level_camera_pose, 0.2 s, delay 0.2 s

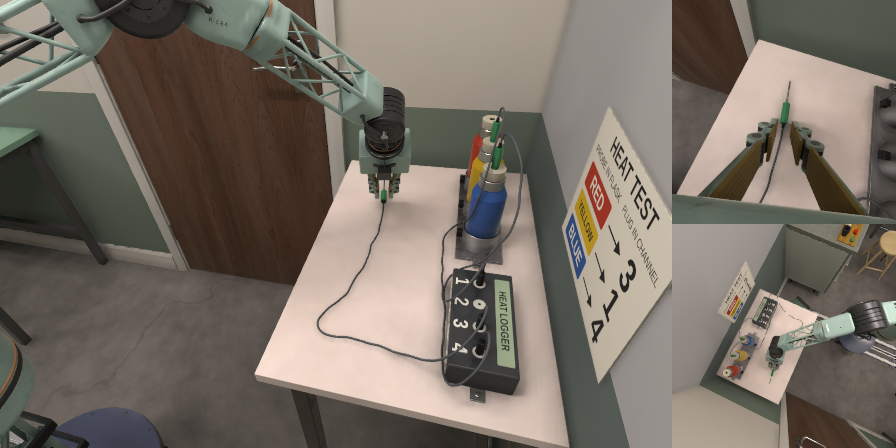R 89 660 927, 4 88 46, 100 0 -8, 27. Camera 731, -5 64 77, 100 7 0
R522665482504588546600500492027

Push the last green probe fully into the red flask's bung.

R523668488506588546599499490027
